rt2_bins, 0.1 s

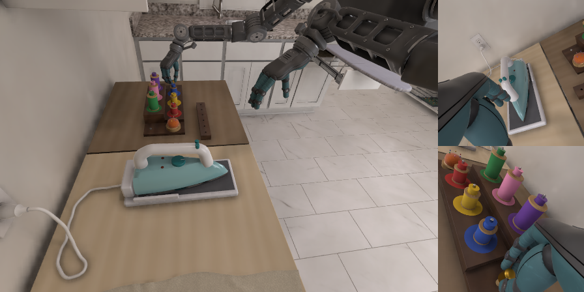R 533 -523 53, -4 4 -100, 91 42 -2, 13, tips 15 31 125, 24 58 126, 6 59 126, -10 40 64. L 395 60 255, 0 0 -100, -100 0 0, 96, tips 15 12 123, 21 -106 124, 4 -106 125, -13 -107 122. Base. Camera 778 494 567, -34 -65 -68, -91 42 6

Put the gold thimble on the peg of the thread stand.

0 128 127 127 128 128 128 228 128 128 128 128 128 128 128 128 128 128 128 128 128 128 128 128 128 128 0 128 128 128 128 128 128 128 128 128 128 128 128 128 128 128
